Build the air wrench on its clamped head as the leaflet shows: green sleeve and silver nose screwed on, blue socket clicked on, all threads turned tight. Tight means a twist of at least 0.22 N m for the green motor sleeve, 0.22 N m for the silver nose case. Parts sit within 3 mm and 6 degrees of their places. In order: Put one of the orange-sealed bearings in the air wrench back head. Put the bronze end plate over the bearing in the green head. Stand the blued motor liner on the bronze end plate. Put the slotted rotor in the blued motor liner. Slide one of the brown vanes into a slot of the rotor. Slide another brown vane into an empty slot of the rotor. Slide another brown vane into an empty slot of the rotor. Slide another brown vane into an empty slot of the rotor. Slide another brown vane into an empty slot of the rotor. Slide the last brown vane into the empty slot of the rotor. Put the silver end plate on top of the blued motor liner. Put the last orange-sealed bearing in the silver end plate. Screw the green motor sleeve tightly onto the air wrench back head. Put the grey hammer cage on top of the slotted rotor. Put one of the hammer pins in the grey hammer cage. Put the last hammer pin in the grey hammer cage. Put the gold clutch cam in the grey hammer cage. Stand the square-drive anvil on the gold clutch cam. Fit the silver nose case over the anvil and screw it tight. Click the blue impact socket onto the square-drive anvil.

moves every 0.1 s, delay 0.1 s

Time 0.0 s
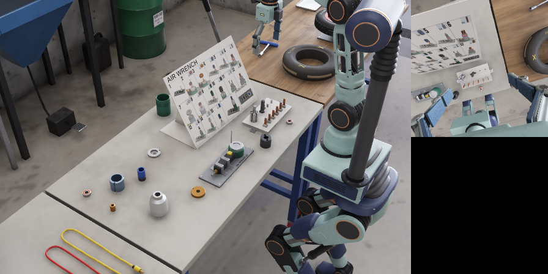C539 R557731670500600500561500580138e606658597

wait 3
R500501500e500495500
Re500491500
Re499489501
Re499488501
Re499486501
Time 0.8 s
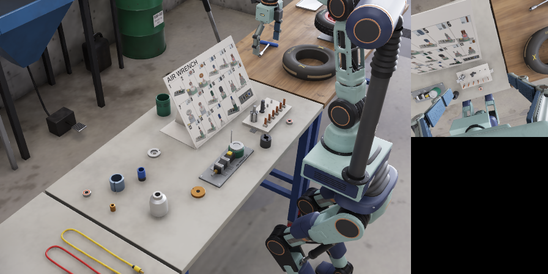C539 R557732670500600500561500580138e606655597

Re499485501
Re499483501
Re498481502
Re498480502
Re498480503
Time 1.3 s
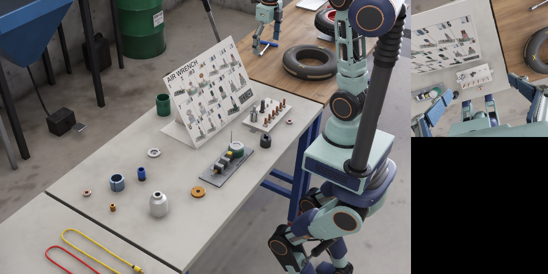C539 R557732671500600500561500580138e605646598

Re497480503
Re497480503
Re497481503
Re496481504
Re496481504
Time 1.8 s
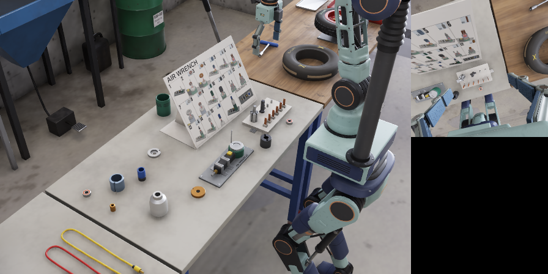C539 R557732670500600500561500580138e604636600

Re496481505
Re496481505
Re495481505
Re495482505
Re496485504
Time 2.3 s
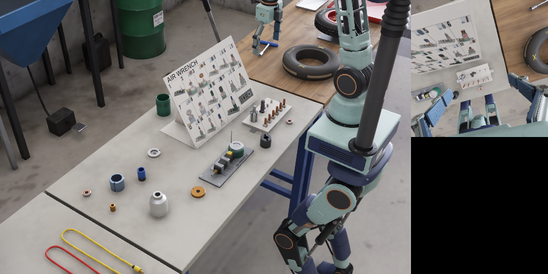C539 R557732671500600500561500580138e601626603

Re496487504
R500499500e497490503
Re498491502
hold
Re499495501
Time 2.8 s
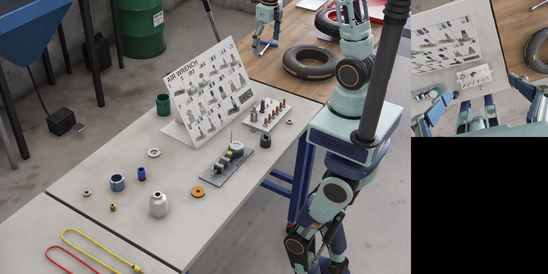C539 R557732671500600500561500580138e599619605

hold
hold
hold
hold
hold
B500503500
